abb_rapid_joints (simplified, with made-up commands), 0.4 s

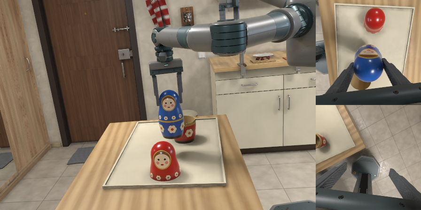R joints 111 16 -79 111 -65 98 -81, 442 11 1312, 0 0 -100, 0 -100 0, 128. L joints 62 91 -61 112 -90 90 -25, 423 581 1101, 0 0 -100, 72 69 0, 81. Torso joints 841. Base. Camera -366 1520 1461, 64 -71 -29, -76 -64 -11
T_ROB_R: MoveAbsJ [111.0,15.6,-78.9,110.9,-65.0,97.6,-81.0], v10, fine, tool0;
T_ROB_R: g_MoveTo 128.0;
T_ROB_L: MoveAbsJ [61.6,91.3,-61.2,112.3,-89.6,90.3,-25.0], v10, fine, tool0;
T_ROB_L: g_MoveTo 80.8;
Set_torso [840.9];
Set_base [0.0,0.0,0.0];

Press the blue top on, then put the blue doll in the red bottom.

T_ROB_R: MoveAbsJ [110.7,15.6,-79.2,111.4,-65.3,97.3,-80.7], v10, fine, tool0;
T_ROB_L: MoveAbsJ [69.8,80.3,-58.2,118.1,-87.5,102.1,-9.1], v300, fine, tool0;
T_ROB_L: g_MoveTo 70.8;
Set_torso [845.2];
Set_base [0.1,0.1,0.0];
